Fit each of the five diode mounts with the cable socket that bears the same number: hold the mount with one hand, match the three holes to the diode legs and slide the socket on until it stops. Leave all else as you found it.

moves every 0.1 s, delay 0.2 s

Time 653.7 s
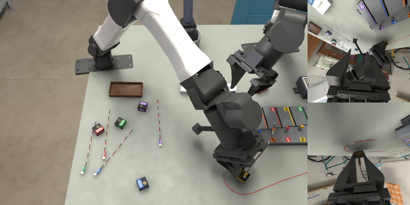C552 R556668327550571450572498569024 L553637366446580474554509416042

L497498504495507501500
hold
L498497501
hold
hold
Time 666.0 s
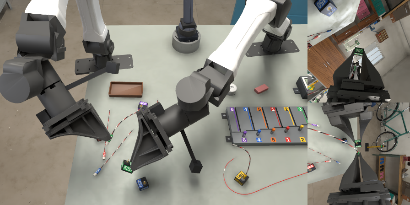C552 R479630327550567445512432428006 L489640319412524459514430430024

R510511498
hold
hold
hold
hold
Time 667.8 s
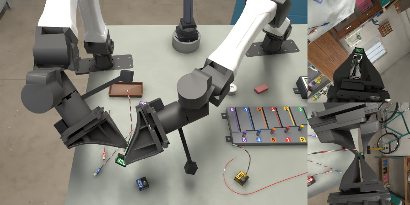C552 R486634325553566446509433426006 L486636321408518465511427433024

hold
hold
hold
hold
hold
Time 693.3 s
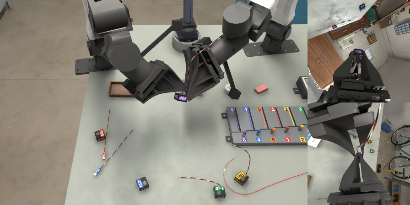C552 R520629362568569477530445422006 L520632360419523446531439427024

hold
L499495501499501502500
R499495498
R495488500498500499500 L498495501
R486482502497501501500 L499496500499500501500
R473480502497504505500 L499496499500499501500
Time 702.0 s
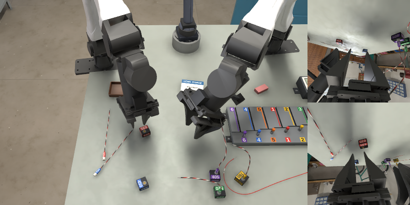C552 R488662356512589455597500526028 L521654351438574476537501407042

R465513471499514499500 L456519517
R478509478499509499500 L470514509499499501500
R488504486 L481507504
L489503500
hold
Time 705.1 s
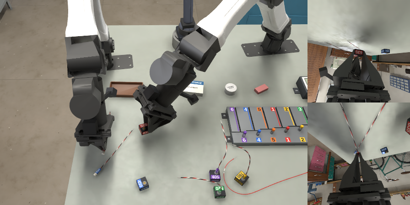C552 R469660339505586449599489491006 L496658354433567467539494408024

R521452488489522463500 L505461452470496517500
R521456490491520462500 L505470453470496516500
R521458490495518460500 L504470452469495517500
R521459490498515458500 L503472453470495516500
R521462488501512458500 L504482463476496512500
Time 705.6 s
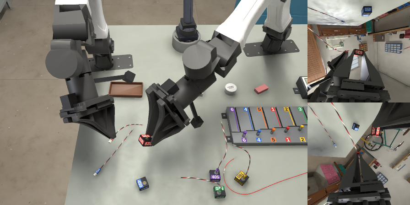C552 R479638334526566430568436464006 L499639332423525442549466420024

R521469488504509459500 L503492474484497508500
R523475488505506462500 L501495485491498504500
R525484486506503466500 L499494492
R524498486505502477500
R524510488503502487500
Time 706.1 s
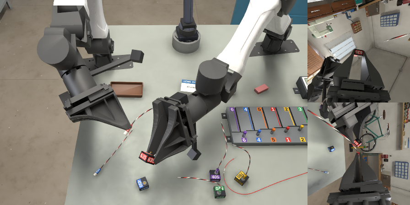C552 R490620328550543425504412453006 L500630318425491434561452437024

R521514491502501494500
R515513493
R508509496
hold
hold
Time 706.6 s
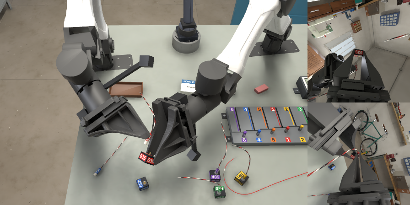C552 R499621323556534425483416449006 L500630317425490434561451437024

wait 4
R501503499500500500500 L498490499495501502500
R501502500498499501500 L495486501493503502500
R502501501497498502500 L495486502493503502500
R503500502497497503500 L495486503493503501500
R502500502498497502500 L496487502494503501500
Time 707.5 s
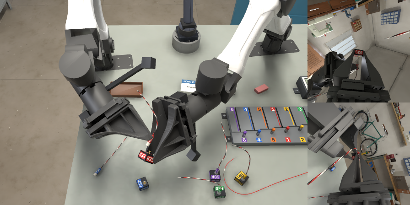C552 R500621322557534425484415450006 L499628318424488436560450438024

L497489502
R503499502 L496490503496502502500
hold
hold
hold
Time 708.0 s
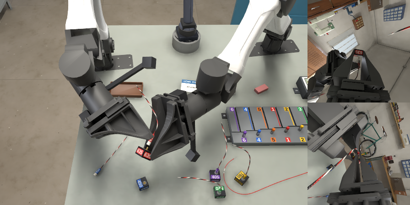C552 R500621323558533425487414452006 L498627319422486439558448438024

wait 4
R500498500 L499491501498501502500
R500498499499500500500 L499491501498501503500
R501497500 L498491502498501504500
R499498499 L498490502
R497500497500502501500 L497487503497501504500
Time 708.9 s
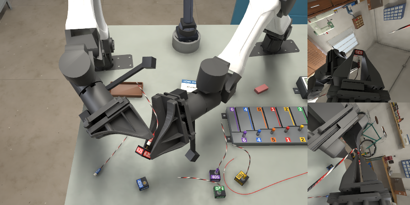C552 R500621323557533425487413452006 L498626319422484439559448438024

R495503496500503501500 L498483503496501504500
R494506496500503503500 L497481504496502505500
R493507496499503505500 L497479504
R492507495501504502500 L497478505497503506500
R491506493504506499500 L497475505496503507500
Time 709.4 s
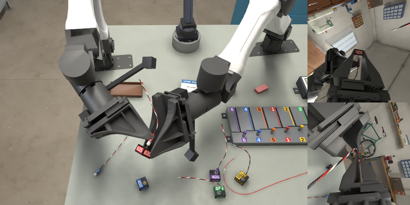C552 R500621322556533424487413453006 L498625319422483439560450438024

R490507492505507498500 L497472506491502504500
R489509492505508499500 L498469505487501501500
L498469505487501501500
L498470505
hold
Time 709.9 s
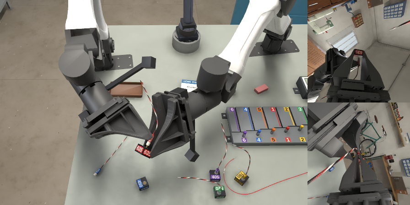C552 R499621322556533424484414451006 L498624319422482440559447439024

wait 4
R481518488503509504500 L496463510492505507500
R472526483504512507500 L495456514492508509500
R463532479506517508500 L493442518488510511500
R456537476508521509500 L491429522483509513500
R456536477508521508500 L492427522482508513500
hold
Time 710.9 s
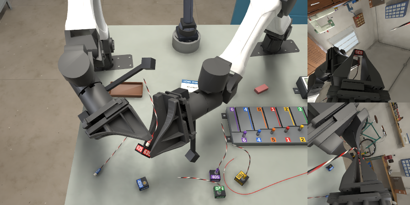C552 R498622321555533423485414452006 L498624320421482442558448437024

R457536477 L492427522
R459534478 L492430521482507512500
R469526484506515506500 L494447516487506509500
R479517489503510504500 L495463511491504507500
R481516490503509503500 L495466510492504506500
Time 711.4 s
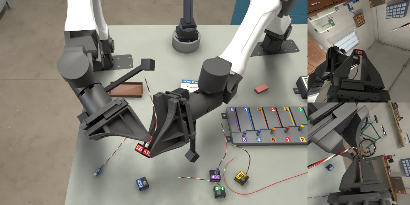C552 R498622321555533423485414452006 L498624320421482442558448437024

hold
R481516489
hold
L495466509
hold
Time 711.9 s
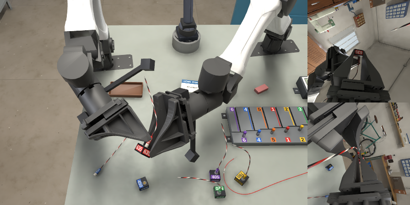C552 R498622321556533424485413452006 L498624320420483442558448437024

R483514491503508503500 L496469509492503505500
R494504497500502501500 L497487505497502502500
R504495504498497499500 L499505502501500499500
R505494504498496499500 L499506501502500499500
R504495503498497499500 L499504501501500500500
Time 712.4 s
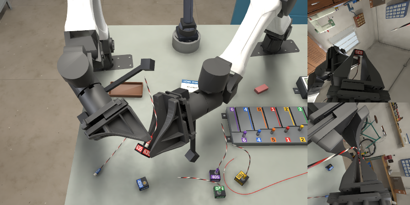C552 R499621322556532424486413452006 L498625320421483442558448437024

R501497500499499499500 L498499503500501500500
R498499498499501500500 L498495503499501501500
R499499499 L498495503
R499499499
L498495503499501501500
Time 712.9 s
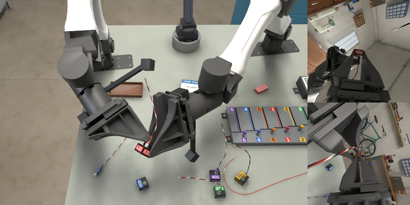C552 R499621322556532424485413452006 L498625320421483442558448437024

hold
hold
R499499499499501500510
R499499499499501500505
hold
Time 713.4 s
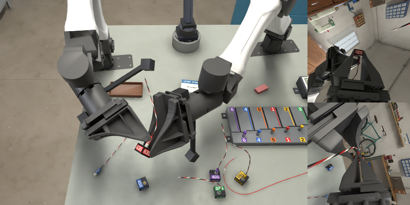C552 R499621322556532424486413452006 L498625320421483442558448437024

hold
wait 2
R496498503499500500500 L499494503
R492497510 L500493503500500501500
R488493515499500502500 L503495506505498502500
R486489516499500505500 L508498510514496502500
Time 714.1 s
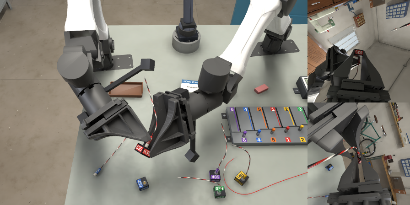C552 R499621322556532424486413452011 L498625319421483442558448437024

R487496508502500511500 L515501513524492502500
R491512496506500519500 L522501514531487503500
R491522485508501527500 L528503514535482504500
R486529477508500533500 L530506514534479504500
R486535476509498535500 L530513515532477504500
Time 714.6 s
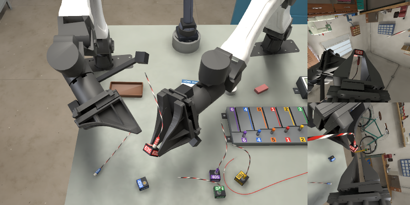C552 R494622326551543425498414449011 L503629323428502431566470431024

R487539477510495535500 L530517515529477503500
R488542480512493535500 L531523515528474501500
R488540481513491534500 L531529514526471499500
R488540481513489533517 L532532513523468497500
R488542481513488532500 L531537512520467496500
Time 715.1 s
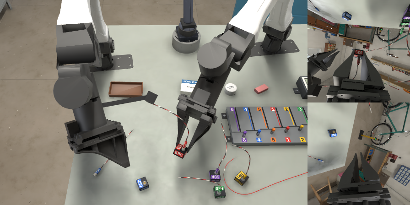C552 R487638314519573434545434440011 L518644331458544421589507456024

R489545482514487531518 L531545514519468493500
R490545484513487529500 L528548515517473491500
R491539486511488525500 L522543512512480492500
R493531490509491519500 L513534508507488494500
R496520494506494512500 L505522504503494497500
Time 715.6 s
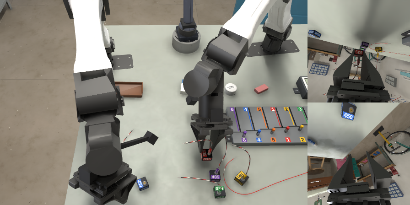C552 R481658305487586451580480444042 L534663338502573432599506509024

R498511498 L500512501
R500506500502498503500 L499509500500499500518
hold
R500504500502499502500 L500510500501499499500
hold
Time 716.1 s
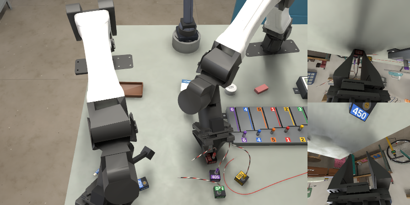C552 R479665302476586455587498450042 L538671340512576437598501520033

hold
hold
R500504501
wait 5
R506497505501493500500
R512490511501486499500
R518486521502476499500
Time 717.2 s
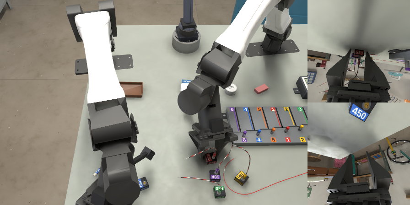C552 R479665301476586455587499451042 L537671340512576437598501520042

R522483527503469499500
R525483528502465499500
R525485527500464499500
R523492526499466499500
R521497524498469499500
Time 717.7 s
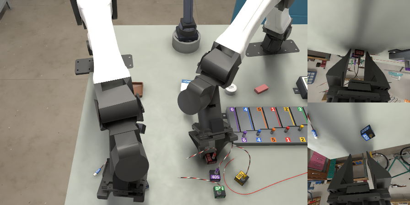C552 R488662313497590456600500494042 L537671340512576437598501520042

R516499518498476499500
R511498513498483499500
R507497506498490499500
hold
hold
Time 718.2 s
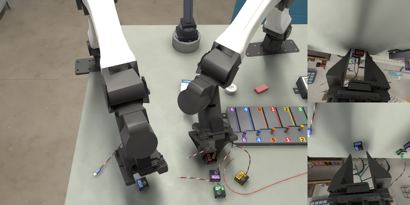C552 R494662322515590458594499533042 L537671340512576437598501520042

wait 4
R503506500500499499500
R502517499501500499500
R503524496502501499500
R504527496
R504525498
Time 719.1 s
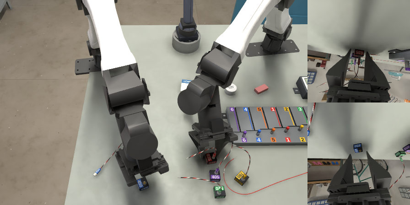C552 R494665322516589458594499534042 L537671340512576437598501520042

R503519499502500499460
R501513500501500499460
R502509502501500499471
hold
L500506502
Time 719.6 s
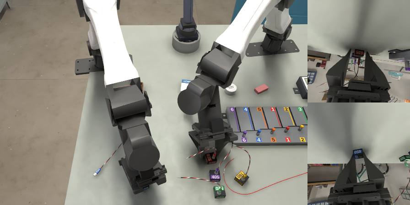C552 R495671320516589458594499534024 L537671340512576437598501520042

L499493504500499500500
L498478507499500501500
L495468513500505500500
L494462515502511500500
L496464514505521499500
R501506503 L498468511507530498500
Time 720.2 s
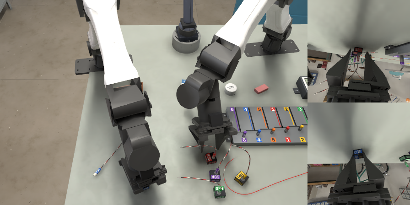C552 R495671320516589458594499534024 L537667344511578438599499516042

R502493501500500498500 L497475512508535498500
R502479501498499498500 L498480513508536497500
R504473512499495499500 L497484515508537498500
R504470524500491500500 L496485516507540500500
R506471538501485500500 L497487518506539502500
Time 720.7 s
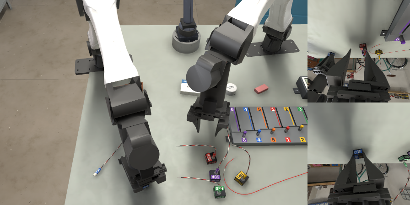C552 R495669321516590460594499535024 L536659351486586452593495463042

R507477550503480500500 L497488519504538503500
R507487558504477501500 L497489520502538505500
R507495562504475501500 L498490521502539507500
R507500566503473500500 L500492521501538509500
R506502567501472499500 L500494521500536511500
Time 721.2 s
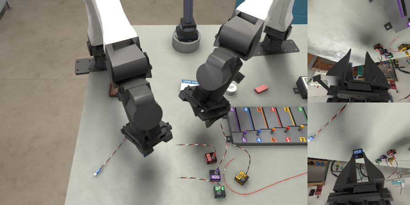C552 R497660341525591468580499559024 L533656360458588479550503413042

R506504562499473498500 L500495521499533513500
R506508555498474497500 L499495520498531514500
R505513548497475497500 L497494515497525515500
R504516542497477497500 L496493509496519515500
R503513532497482497500 L497493506496513512500
